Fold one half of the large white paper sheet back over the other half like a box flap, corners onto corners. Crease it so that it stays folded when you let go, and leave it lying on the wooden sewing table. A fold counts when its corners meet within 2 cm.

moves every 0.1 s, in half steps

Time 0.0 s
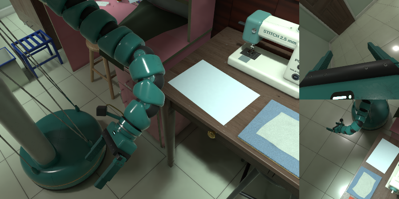C548 R446643321433545441456539581110e457591399

R497496502
R504496514500502493500
R516492532503504482500e488502523
R528486544504504475496e486492531
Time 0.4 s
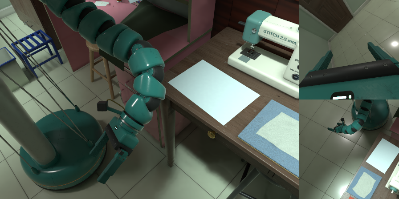C548 R449642325436552443460541582106e456592401

R532482551502504471500e491478533
R537482552503504468500e486472529
R542482557506504466500e475470521
R543480558507504464500e472466512
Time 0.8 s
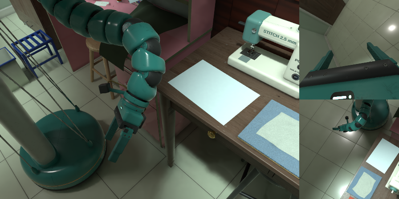C548 R457638337449568446473546584106e450588407

R547480561507504464496
R553478564508502461500
R550482566510500462500
R548482567511500463500
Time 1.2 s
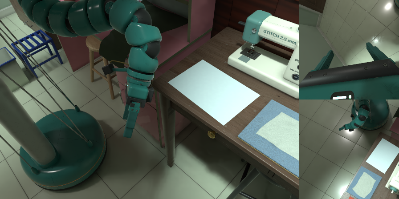C548 R469633351470581450485548587102e438581404

R552484567511498463496
R552486567513498462500
R553486569515496462500
R554484570515494462500
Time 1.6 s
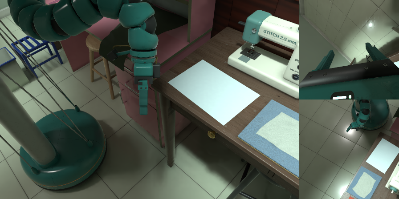C548 R481630366495590456494543590098e431579399

R556482569516492463495
R558482568516490463500e488516495
R558484568518490464500e490524499
R559484570518488464500e487522501
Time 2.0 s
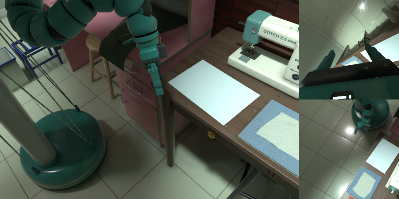C548 R493627382521592467497534594093e427581398

R560482572518486464496e488514500
R557484571518484467500
R557486571520482470500
R558486573521480469500
